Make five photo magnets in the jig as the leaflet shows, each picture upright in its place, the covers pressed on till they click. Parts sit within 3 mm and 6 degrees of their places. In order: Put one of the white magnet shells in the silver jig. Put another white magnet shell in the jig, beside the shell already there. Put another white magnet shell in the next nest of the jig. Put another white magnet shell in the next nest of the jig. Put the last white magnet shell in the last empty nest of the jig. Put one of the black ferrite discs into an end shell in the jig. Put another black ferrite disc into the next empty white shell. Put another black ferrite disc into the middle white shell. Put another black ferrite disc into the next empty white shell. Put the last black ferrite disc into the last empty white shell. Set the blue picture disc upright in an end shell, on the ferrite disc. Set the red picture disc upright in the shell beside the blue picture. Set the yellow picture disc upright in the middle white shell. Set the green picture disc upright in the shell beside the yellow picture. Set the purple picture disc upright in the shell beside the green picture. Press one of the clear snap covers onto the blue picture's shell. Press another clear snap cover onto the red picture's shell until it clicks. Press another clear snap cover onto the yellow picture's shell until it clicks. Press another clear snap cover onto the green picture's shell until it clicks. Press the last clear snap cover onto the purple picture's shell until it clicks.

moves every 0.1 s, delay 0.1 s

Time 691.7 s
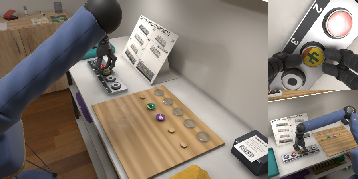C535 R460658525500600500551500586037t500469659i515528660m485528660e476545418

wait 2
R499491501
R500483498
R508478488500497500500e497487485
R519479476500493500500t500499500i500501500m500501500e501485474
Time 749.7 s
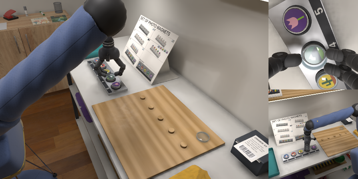C535 R469655507500600500400500505041t500468659i515531660m485531660e480540400

R499504500
R499505500
R499504500
hold
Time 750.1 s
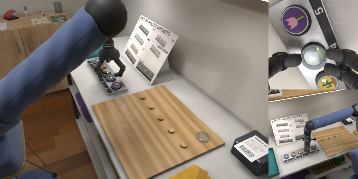C535 R469657507500600500400500505041t500468659i515531660m485531660e481541400

hold
hold
R499504500t500508497i500493498m500494498
R499509500
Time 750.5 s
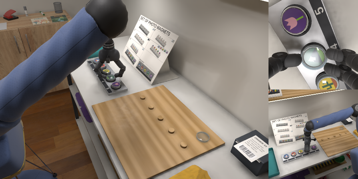C535 R469658507500600500400500505041t500468659i515531660m485531660e481542400

R499510500
R499512500t500508497m500493498
hold
R499510500
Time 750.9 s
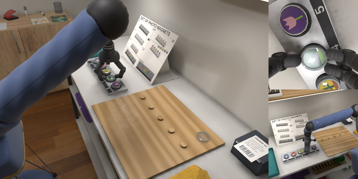C535 R469660507500600501400500505041t500467657i515531660m485532659e482543401

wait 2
R499504500
R498500500t500506499i500495499m500495499
R498500500t500502500i500498500m500498500
R498500500t500499500i500501500m500501500
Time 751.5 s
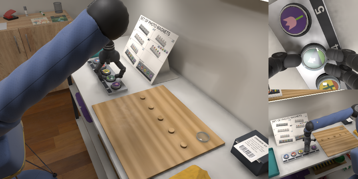C535 R469659507500600501400500505041t500468658i515531660m485532660e482543401

Rt500498500i500502500m500502500
hold
hold
R499498500
R499490500t500499500
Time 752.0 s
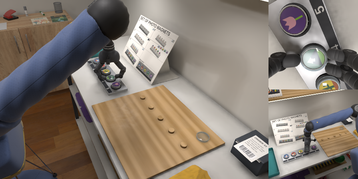C535 R469660507500600500400500505045t500466657i515533660m485533660e482543401

R501482498i500501500e494490496
R509478489
R520477479t500499501
R529484469
